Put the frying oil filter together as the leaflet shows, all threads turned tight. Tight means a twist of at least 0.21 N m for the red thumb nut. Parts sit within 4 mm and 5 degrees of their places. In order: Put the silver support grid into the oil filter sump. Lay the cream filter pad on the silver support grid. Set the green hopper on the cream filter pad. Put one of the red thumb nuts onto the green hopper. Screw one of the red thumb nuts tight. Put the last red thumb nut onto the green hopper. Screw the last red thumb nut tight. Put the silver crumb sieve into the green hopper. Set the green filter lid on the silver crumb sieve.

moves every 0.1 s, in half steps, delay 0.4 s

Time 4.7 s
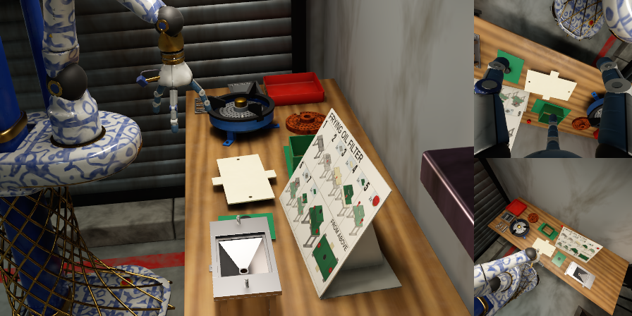C528 R451663616500600499507501600142t500418647i571541647m429541647e383562640

hold
R500494500
R500480500e500482500
R500464500e500464500
R500452500e500454500
R500452500e498456501
R500456500e500458500
R500468500e503458498
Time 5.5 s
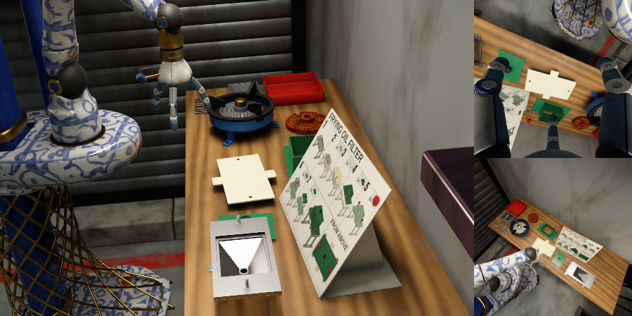C528 R451659616500600499507501600142t500418647i571541647m429541647e383559640

R500486500
hold
hold
hold
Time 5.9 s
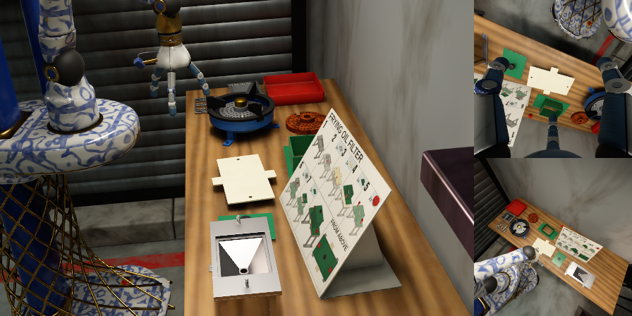C528 R451650616500600499507501600142t500418647i571541647m429541647e383550640

hold
B501500501
B505502511
B511505528
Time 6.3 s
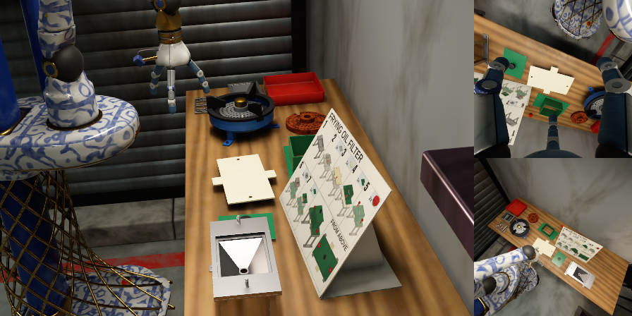C528 R451650616500600499507501600142t500418647i571541647m429541647e383549640

B517508542
B519509545
B515507535
B507503517
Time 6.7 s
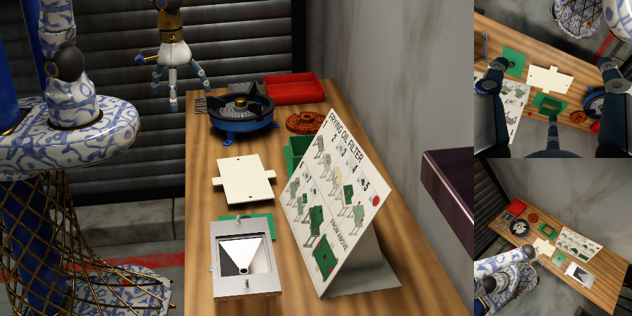C528 R454650620501600500503500600142t500418647i571541647m429541647e386549642

hold
hold
hold
hold
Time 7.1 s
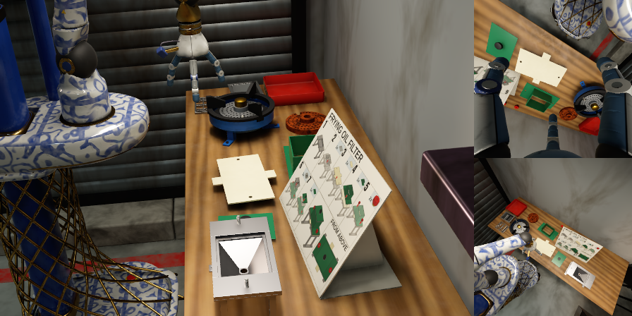C528 R463650633500600499493501600142t500418647i571541647m429541647e392549647

hold
R499506517500504500500t500503500i498499500m502499500
R499514540500508500500t500508500i493496500m507496500
R497522569500512500500t500512500i490494500m510494500
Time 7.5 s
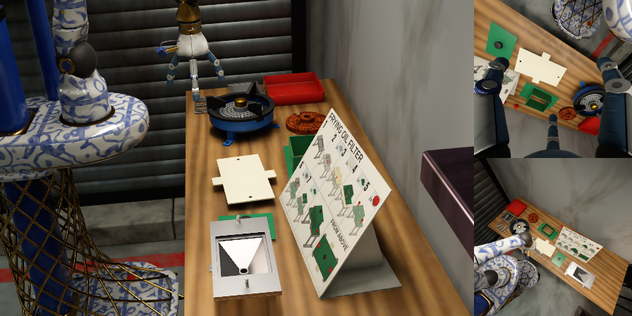C528 R463650632500600499493501600142t500418647i571541647m429541647e392549647

R495530592500516500500t500511500i491495500m509495500
R494538611500520500500t500508500i491495500m509495500
R495542622500524500500t500506500i491495500m509495500
R494542625501524502500t500505500i491495500m509495500
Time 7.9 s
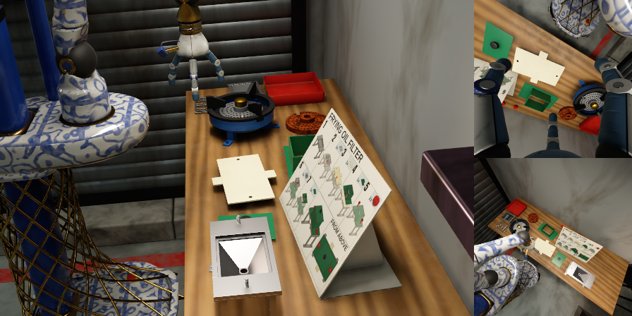C528 R462652640500600499499501600132t500426647i564537647m436537647e392549648

R495542627503524501500t500505500i491495500m509495500
R495542627502524499500t500506500i491495500m509495500
R495542627502524499500t500507500i491494500m509495500
R496544629502524499500t500508500i491494500m510494500
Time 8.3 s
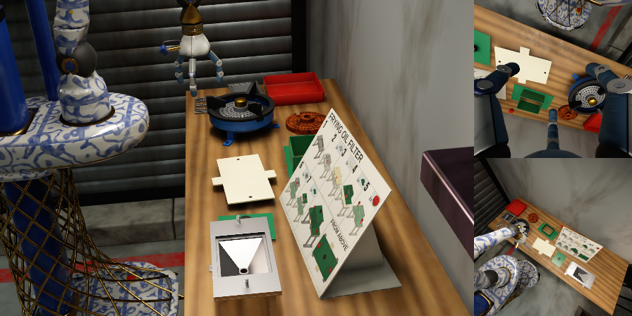C528 R461661665500600498515502599109t500436647i553531647m447531647e398550651

R497542626502524499500t500508500i490494500m510494500
R497542626502524499500t500508500i495498500m508495500
R495542627503524501500t500508500i495498500m504497500
R495542627503524501500t500509500i496498500m503498500
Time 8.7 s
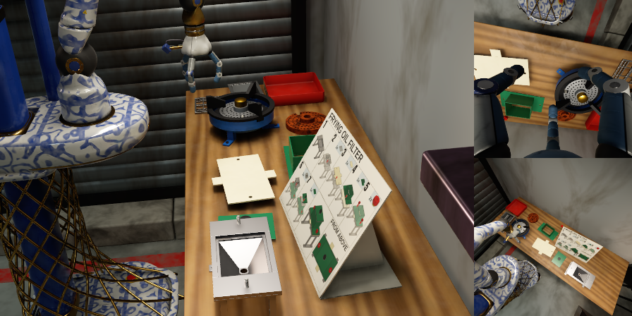C528 R460670692500600498532501595088t500443647i543525647m457525647e410554659

R497542626502524499500t500502499i495497499m505497499
R497544626502524499500t500512498i482489495m518490495
R496544629502524499500t500504500i500499500m500500499
R498544628502524499500t500509499i493496498m506497498
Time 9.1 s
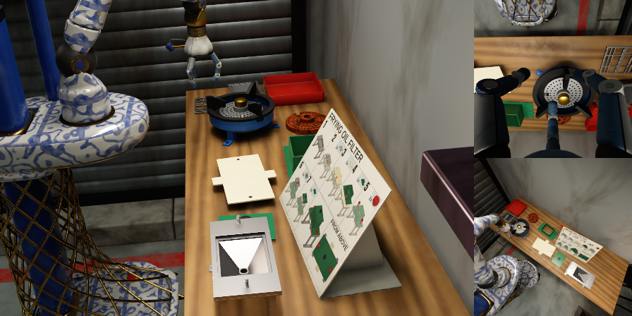C528 R459679719499600499548501588071t500453647i537521647m464520647e420562674

R497542626503524498500t500499501i508505502m491505502
R498542628503524498500
R497542623502524499500
R499548610502524499500
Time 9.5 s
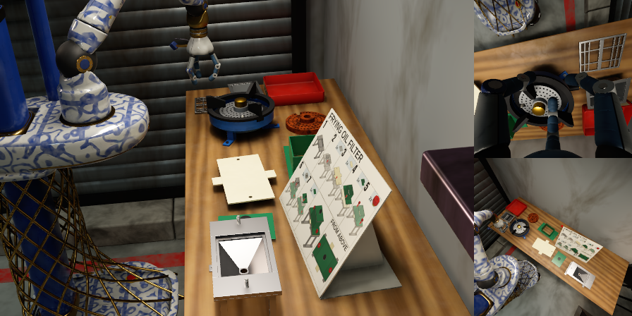C528 R458689746499600499563502578054t500461646i529516646m471516645e425576693

R500552593502522499500
R502554562503518498500
R502552531503512498500
R503540512502508499500
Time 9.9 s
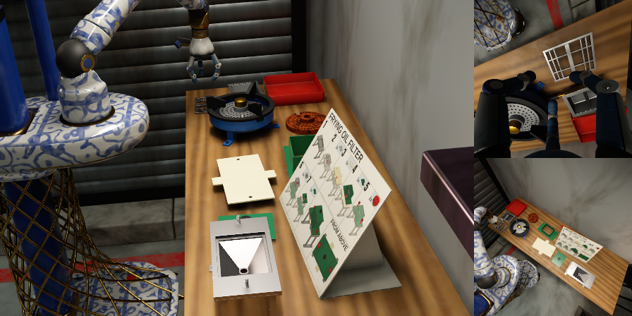C528 R457698772499600499576501565063t500460647i534520647m466519646e425595710

R502528503502506499500
R502514499
hold
hold
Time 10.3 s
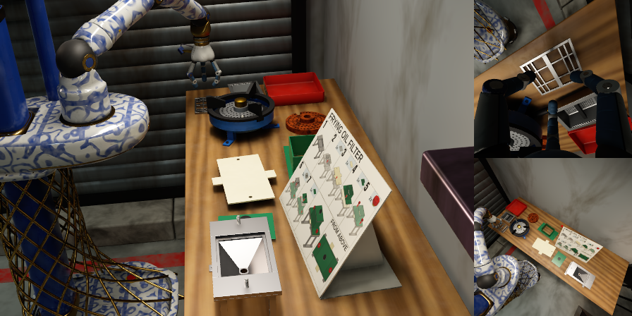C528 R457709781499600499582501557063t500460647i534520647m466520646e425608717

hold
hold
hold
hold
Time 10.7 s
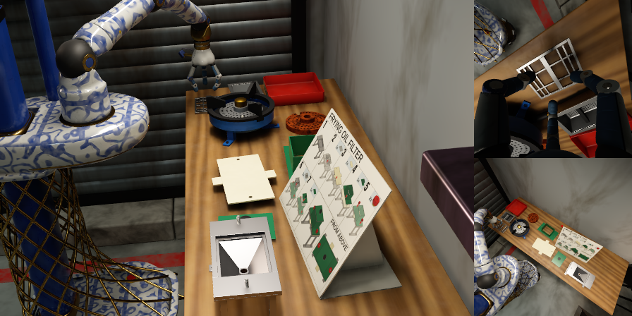C528 R457711781500600500583500556063t500460647i534520647m466520646e425609717

R503514501
R507528500
R511540498500502500500
R511544498
R507540500
R505532501
R502524499
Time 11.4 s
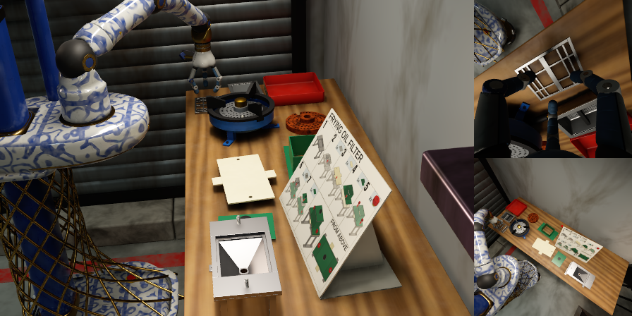C528 R458715781500600500583500556063t500460647i534520647m466520646e426613718

R502520499
R500520500
R500516500
R500508500
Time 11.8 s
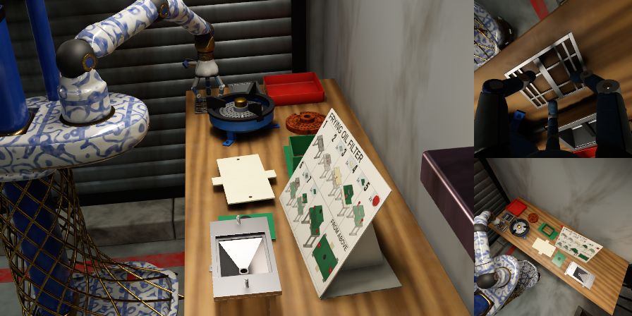C528 R459722781500600500583500556063t500460647i534520647m466520647e426618719

hold
hold
Rt500503500m502499500
Rt500505500m504498500
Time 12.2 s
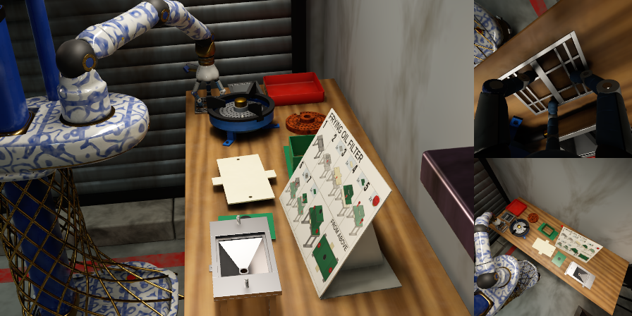C528 R459726781500600500583500556063t500460647i534520647m466520647e426622719

Rt500505500
Rt500506500m504498500
Rt500501500m504498500
Rm504498500
Rm504498500
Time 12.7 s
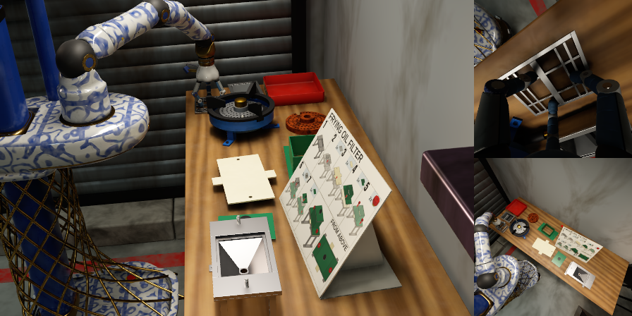C528 R459726781500600500583500556059t500463647i534520646m468518647e427622719

Rm504498500
Rm504498500
Rm505498500
Rm505498500
Rm506497500
Rt500507498i492496498m509496497
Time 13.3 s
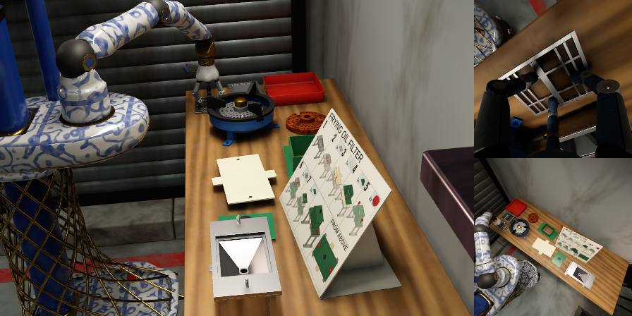C528 R459726781500600500583500556055t500464647i534520647m472515647e427622719

Ri492495498
Rt500507498i492495498m509496496
Rt500505499i494496499
Rt500506499i492496499m510496497
Rt500507498i491495498m511495496
R498502501t500508498i490494498m513494496
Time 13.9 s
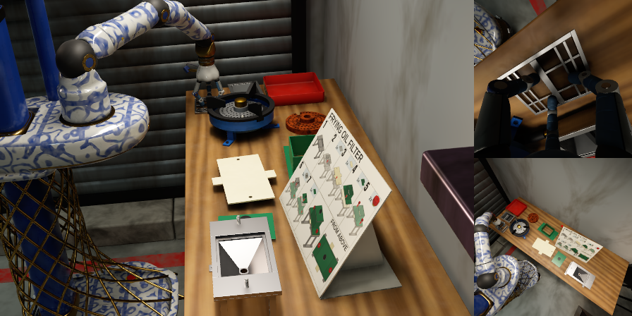C528 R460726781500600500583500556048t500468646i530518646m474513647e427621719

Rt500509498i489493497m514494495
R498500501t500510497i488493496m515493494
Ri487492496m516492493
Rt500511496i486491495m517492492
R499498498t500512496i485491495m519491492
Rt500513495i484491494m520490491
Rt500514495i482490493
R500496500t500515495i481489493m521489490
Ri480489492m523488489
Rt500516494i479488492m524488488
